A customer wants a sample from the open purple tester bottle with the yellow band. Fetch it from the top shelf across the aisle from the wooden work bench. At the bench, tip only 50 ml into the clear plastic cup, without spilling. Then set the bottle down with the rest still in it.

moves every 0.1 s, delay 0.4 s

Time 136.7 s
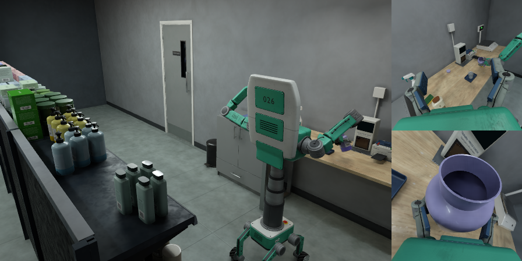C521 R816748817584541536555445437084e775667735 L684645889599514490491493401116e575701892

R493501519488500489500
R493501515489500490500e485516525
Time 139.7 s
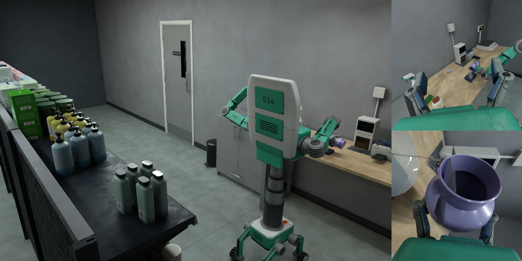C521 R812753836597510522514402486084e759685765 L684645889599514490491493401116e575701892

hold
hold
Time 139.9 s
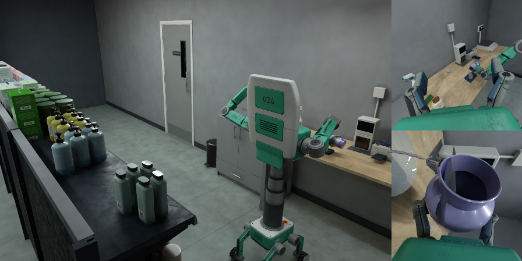C521 R812753836597510522513402486084e759685765 L684645889599514490491493401116e575701892

hold
hold
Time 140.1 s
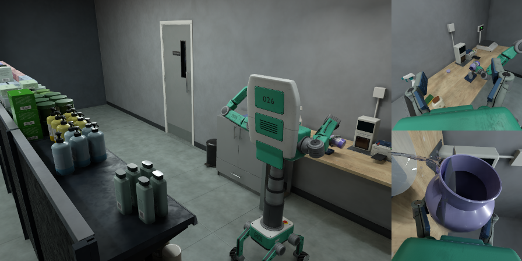C521 R812753836597509522513402486084e759685765 L684645889599514490491493401116e575701892

R500498499499500500500
R500497499499500499500
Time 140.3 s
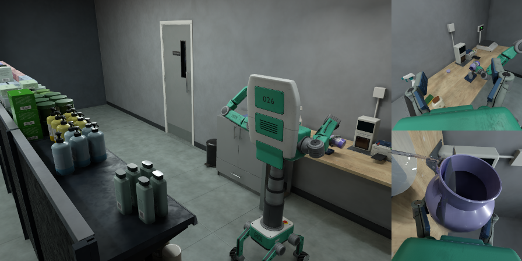C521 R812753836597509522513402486084e759685765 L684645889599514490491493401116e575701892

R499497498499500499500
hold
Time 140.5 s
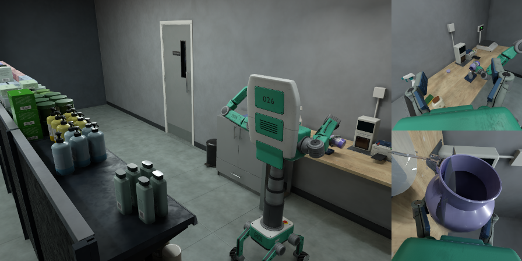C521 R812753836597509522513402486084e759685765 L684645889599514490491493401116e575701892

hold
R500497499499500499500
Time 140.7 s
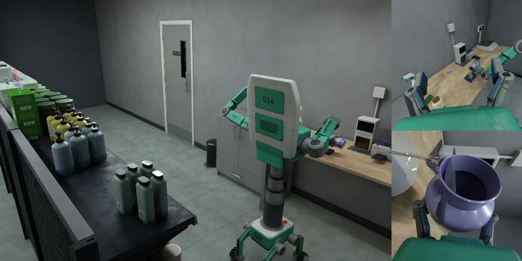C521 R812753836597509522512402487084e759685766 L684645889599514490491493401116e575701892

hold
hold
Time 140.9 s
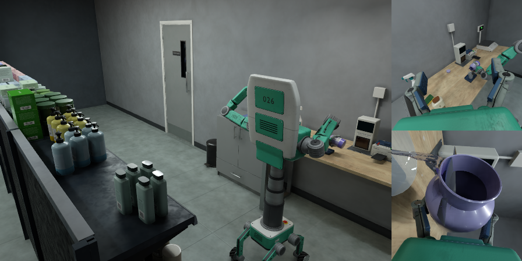C521 R812753836597509522512402487084e759685766 L684645889599514490491493401116e575701892

hold
hold
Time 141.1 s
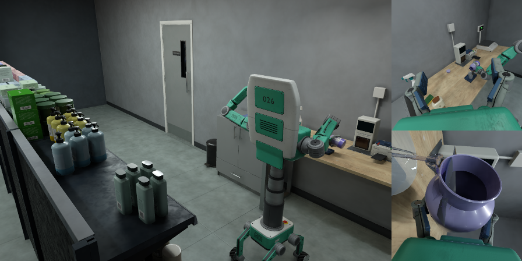C521 R812753836597509522512401488084e759685766 L684645889599514490491493401116e575701892

R499497498
R499497498499500499500
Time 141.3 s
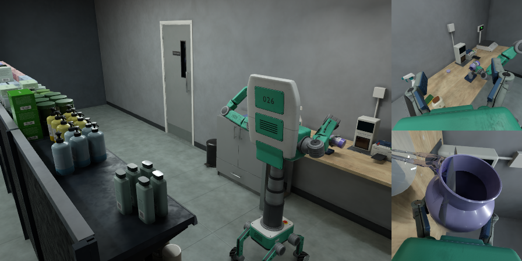C521 R812753836597508522511401488084e759685766 L684645889599514490491493401116e575701892

hold
hold
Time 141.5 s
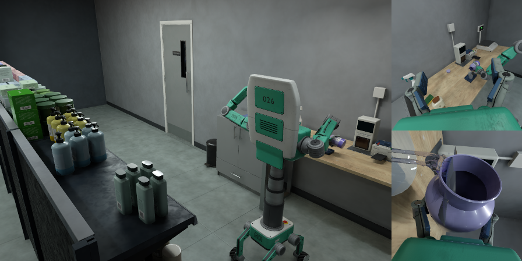C521 R812753836597508522511401488084e759685766 L684645889599514490491493401116e575701892

hold
hold
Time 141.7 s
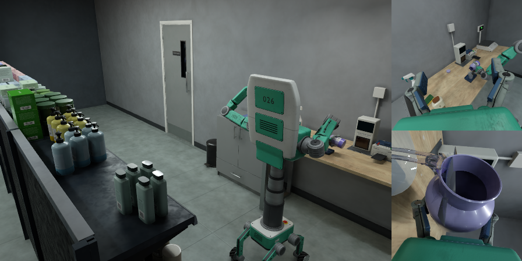C521 R812753836597508522511401488084e758685766 L684645889599514490491493401116e575701892

hold
hold
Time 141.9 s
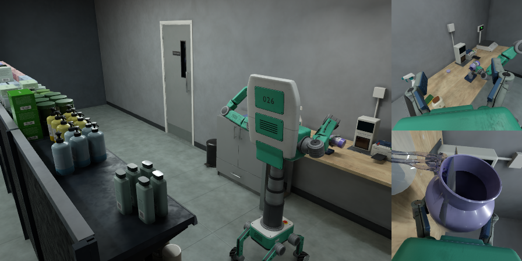C521 R812753836597508522510401489084e758685766 L684645889599514490491493401116e575701892

hold
hold
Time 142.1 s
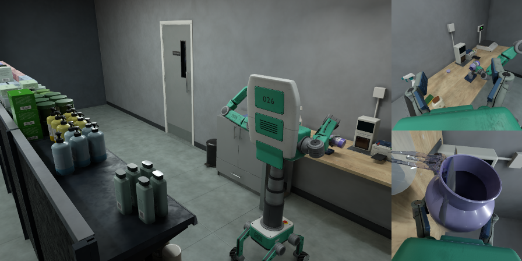C521 R812753836597508522510401489084e758685766 L684645889599514490491493401116e575701892

hold
R499497498499500499500
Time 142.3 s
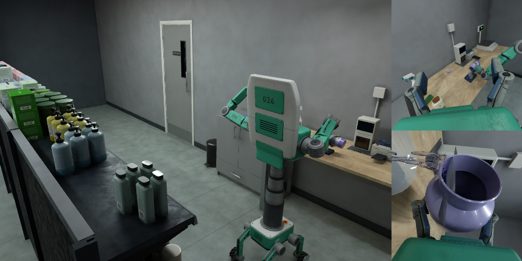C521 R812753836597508522510401489084e758685766 L684645889599514490491493401116e575701892

R499496498
hold
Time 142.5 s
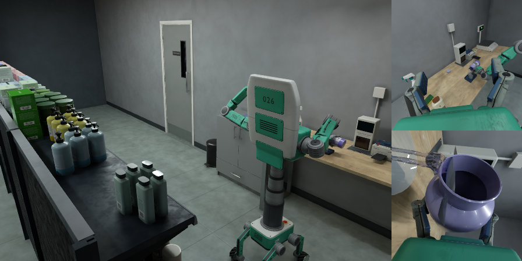C521 R812753836597508522510401489084e758685766 L684645889599514490491493401116e575701892

hold
hold
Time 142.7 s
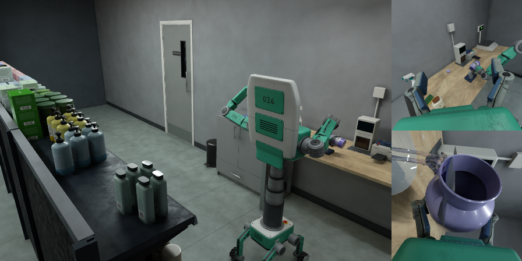C521 R812753836597508521510401489084e758685766 L684645889599514490491493401116e575701892

R500497499500500499500
hold
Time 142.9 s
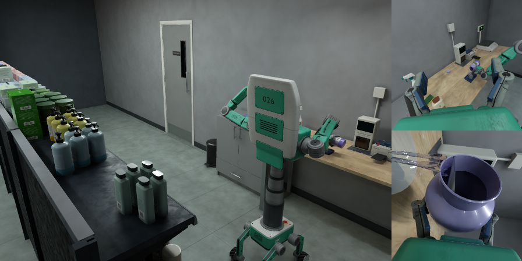C521 R812752836597507522510401490084e758685766 L684645889599514490491493401116e575701892

hold
hold
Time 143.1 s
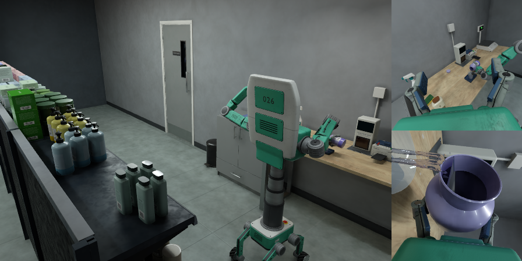C521 R812752836597507521510401490084e758685766 L684645889599514490491493401116e575701892

hold
hold
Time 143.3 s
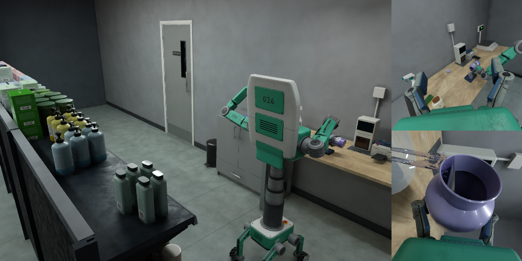C521 R812752836597507522509401490084e758685767 L684645889599514490491493401116e575701892

hold
hold
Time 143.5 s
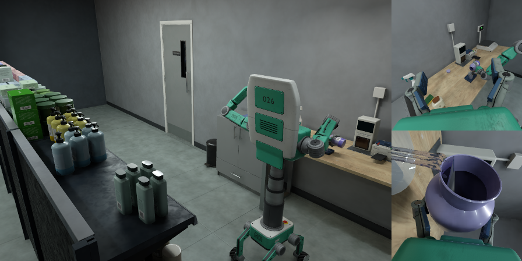C521 R812752836597507522509401490084e758685767 L684645889599514490491493401116e575701892

R499497497
hold
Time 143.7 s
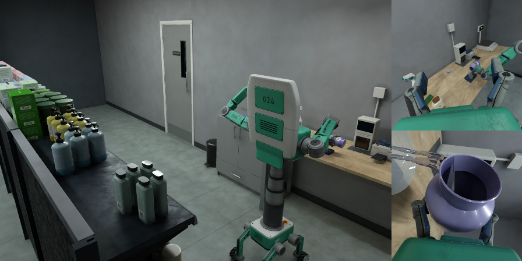C521 R812752836597507522509401490084e758685767 L684645889599514490491493401116e575701892

R499498498500501500500
hold
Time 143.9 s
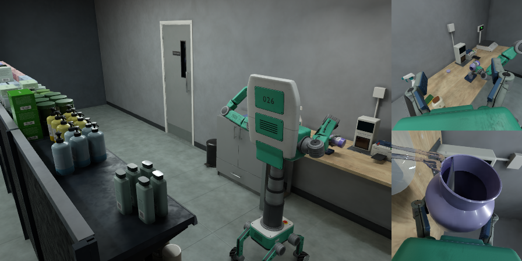C521 R812752836597507522509401490084e758685767 L684645889599514490491493401116e575701892

hold
R500497498
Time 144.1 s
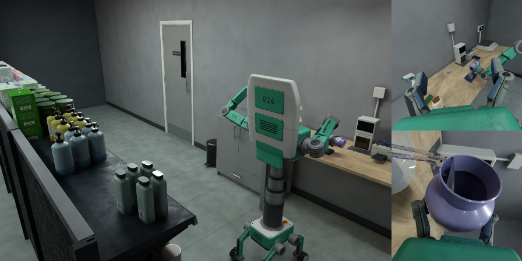C521 R812752836597507522509401490084e758685766 L684645889599514490491493401116e575701892

hold
hold
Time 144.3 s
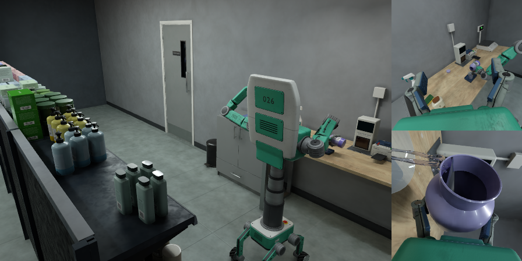C521 R812752836598507521509401490084e758685767 L684645889599514490491493401116e575701892

hold
hold
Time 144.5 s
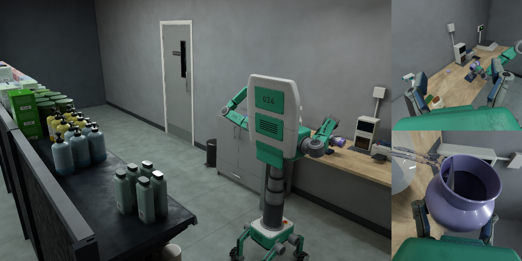C521 R812752836598507521509401490084e758685767 L684645889599514490491493401116e575701892

R499499498501500501500
R499500498502500502500
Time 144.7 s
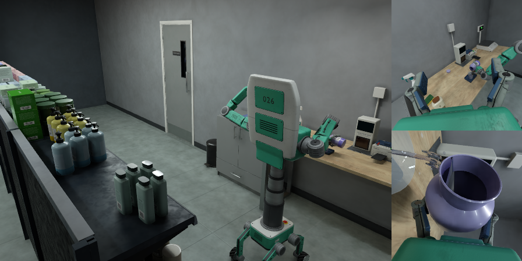C521 R812752836598507521509401490084e758685767 L684645889599514490491493401116e575701892

R500501498503500503500
R500502498505500504500e506504496
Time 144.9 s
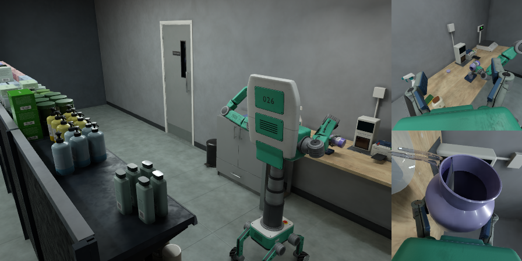C521 R812752836598507521509401490084e758685767 L684645889599514490491493401116e575701892

R500502498507500506500
R500501498508500507500
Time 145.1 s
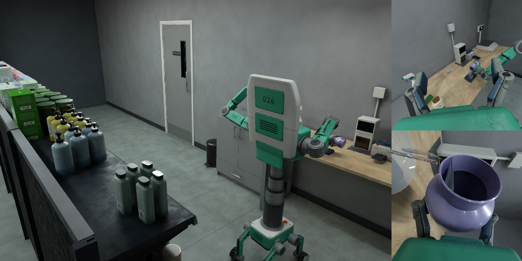C521 R812753836598508521510401489084e758685766 L684645889599514490491493401116e575701892

R500499498505499505500
R499498498503499503500
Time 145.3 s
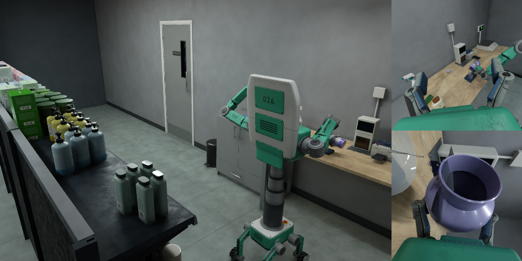C521 R812753836597510521513402485084e759685766 L684645889599514490491493401116e575701892

R499496498505500504500
R499494499509500507500
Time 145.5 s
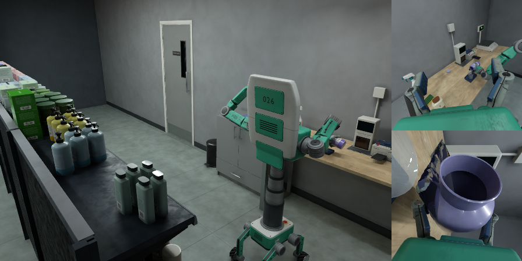C521 R812754836597514522518404480084e761685764 L684645889599514490491493401116e575701892

R499493499512500510500
R500493498513500512500
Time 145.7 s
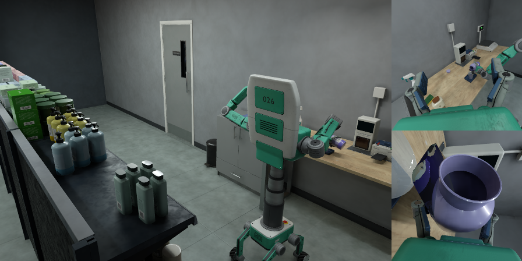C521 R812754836596515523520405478084e762685763 L684645889599514490491493401116e575701892

R501493497514500513500e515495483
R503494495514500513500e517497481
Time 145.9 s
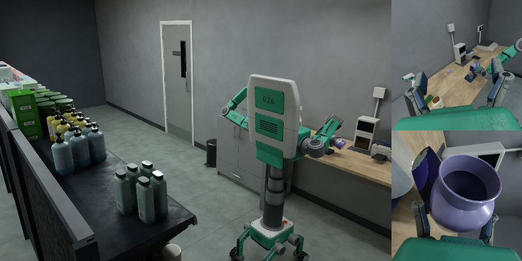C521 R812754836595519523525407472084e763683762 L684645889599514490491493401116e575701892

R504495493514500512500
R505496491515500512500
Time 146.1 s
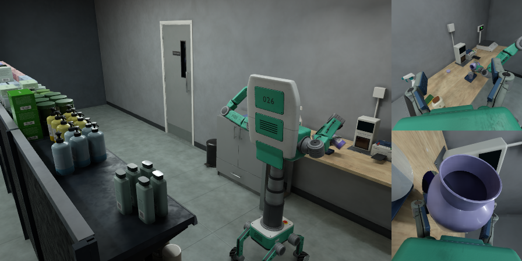C521 R812753836594524525533413464084e765681759 L684645889599514490491493401116e575701892

R505499489515500513500
R506504487514500513500
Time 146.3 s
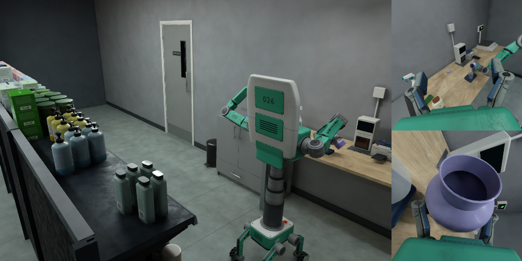C521 R812752835591531528541420455084e769680754 L684645889599513490491493401116e575701892

R506507486514500512500
R506509486514500512500
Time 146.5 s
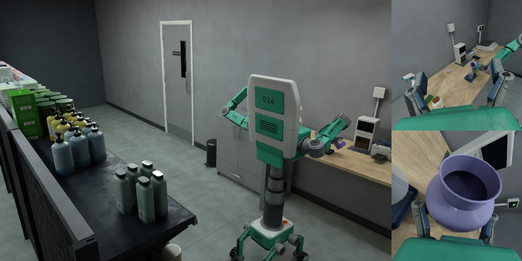C521 R813751834588535531547429447084e772679750 L684645889599514490491493401116e575701892

R505508486514500512500
R505508486513500512500e519514472
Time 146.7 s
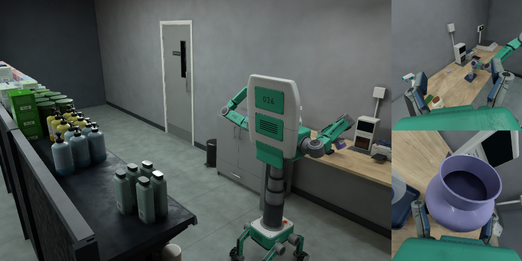C521 R814752832584540535554440441084e776679744 L684645889599514490491493401116e575701892

R506507486513500511500e517515473
R505506487512500510500
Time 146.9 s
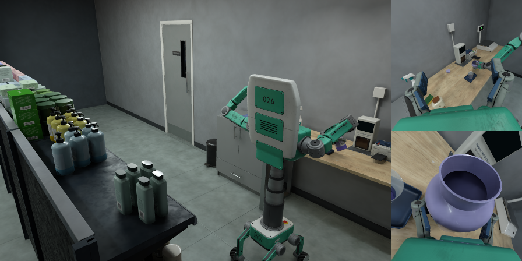C521 R816755829581544540558451435084e780680739 L684645889599514490491493401116e575701892

R504506489511499510500
R503505490510499509500
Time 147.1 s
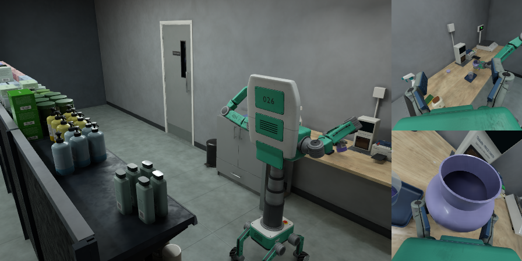C521 R817757827577547544562463431084e784683733 L684645889599514490491493401116e575701892

R504504490509500508500
R503504491508500507500
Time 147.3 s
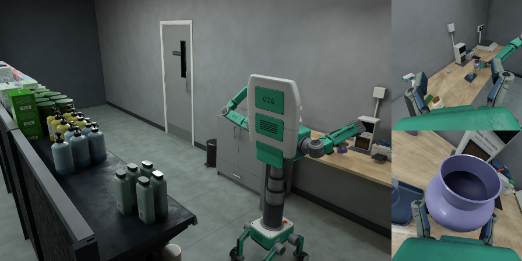C521 R818759824573548548564474428084e787685727 L684645889599514490491493401116e575701892

R503505492507500506500
R502508493506500505500
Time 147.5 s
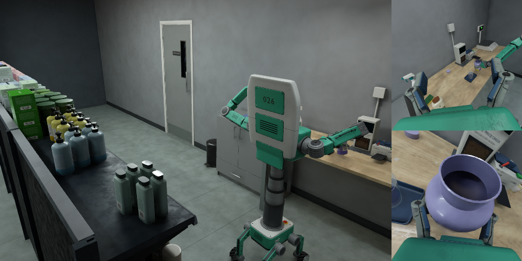C521 R819760822569550552566484427084e789687722 L684645889599514490491493401116e575701892

R501510495504500503500
R500511497
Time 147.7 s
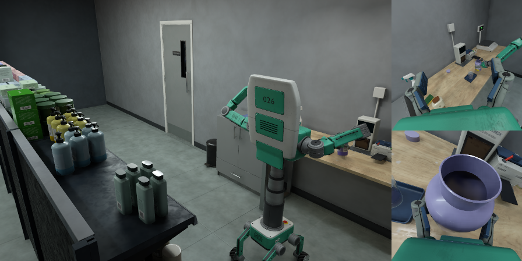C521 R820761821567550555567492426084e791689718 L684645889599514490491493401116e575701892

R499511498
R499508499
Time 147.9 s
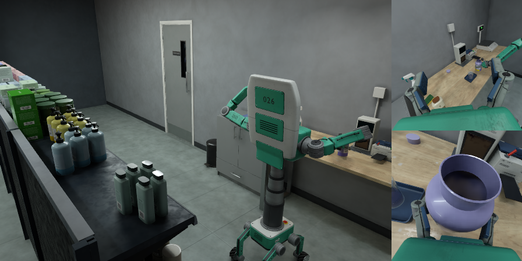C521 R821763820565550557567498426084e792692716 L684645889599514490491493401116e575701892

hold
hold
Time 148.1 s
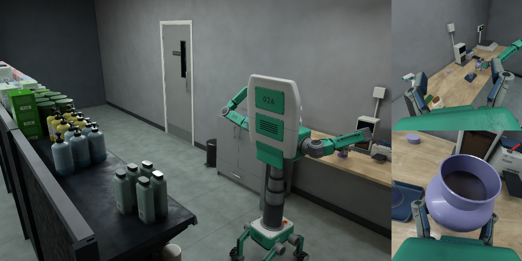C521 R821766819564550558567500426084e793694715 L684645889599514490491493401116e575701892

R499499498
hold
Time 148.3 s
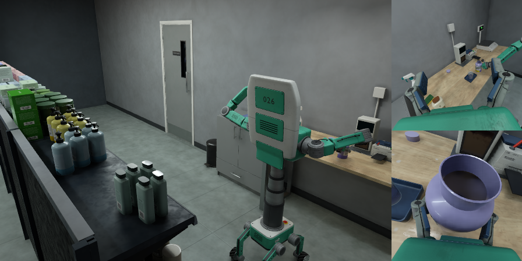C521 R821768819564550558567499426084e793696716 L684645889599514490491493401116e575701892

R500499498500500500530
hold
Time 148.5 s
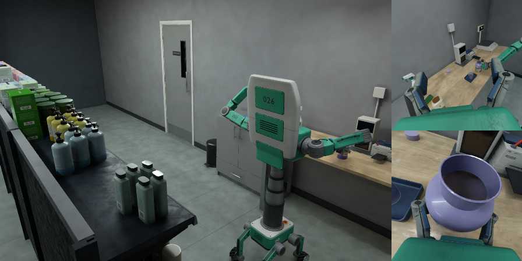C521 R821768819564550558567500426084e793696716 L684645889599514490491493401116e575701892

hold
hold
